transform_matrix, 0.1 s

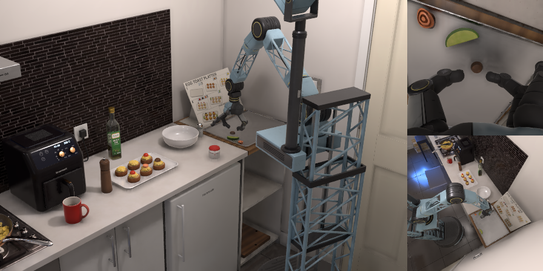R 728 13 37, 0 0 -100, 85 53 0, 43, tips 0 -34 158, 30 124 157, 0 32 160, -30 125 157. Camera -1778 1578 1354, 80 -43 -42, -48 -88 0
matrix: -0.531 0.847 0.002 0.728 0.847 0.531 -0.003 0.013 -0.004 0.000 -1.000 0.037; gripper: 0.043; thumb: 0.000 -0.034 0.158; index: 0.030 0.124 0.157; middle: 0.000 0.032 0.160; ring: -0.030 0.125 0.157

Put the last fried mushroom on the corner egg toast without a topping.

matrix: -0.533 0.846 0.008 0.728 0.846 0.533 -0.004 0.014 -0.007 0.004 -1.000 0.031; gripper: 0.044; thumb: 0.000 -0.035 0.158; index: 0.030 0.125 0.157; middle: 0.000 0.033 0.160; ring: -0.030 0.124 0.157
